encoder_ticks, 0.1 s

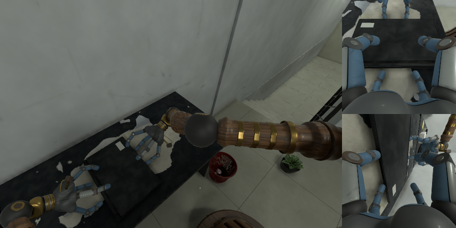R joints -44 89 130 80 131 97 85, 713 165 824, -2 90 -43, 70 32 64, 128, tips 0 -78 180, 69 0 179, 0 69 179, -82 0 182. L joints 68 63 -84 67 117 -87 41, 690 408 817, 2 -82 -57, -69 -42 58, 140, tips 0 80 179, 80 0 179, 0 -79 179, -80 0 179. Torso joints 263. Camera 242 340 1620, 52 -45 -72, -65 -76 1
1544,3064,3530,2957,3541,3149,3013,128,0,-78,180,69,0,179,0,69,179,-82,0,182,2816,2762,1097,2812,3384,1063,2518,140,0,80,179,80,0,179,0,-79,179,-80,0,179,263

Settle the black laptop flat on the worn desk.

1560,3055,3547,2945,3555,3167,2998,93,0,-71,178,60,0,175,0,60,175,-69,0,178,2822,2759,1096,2823,3382,1064,2522,140,0,80,178,80,0,179,1,-80,179,-80,0,179,263
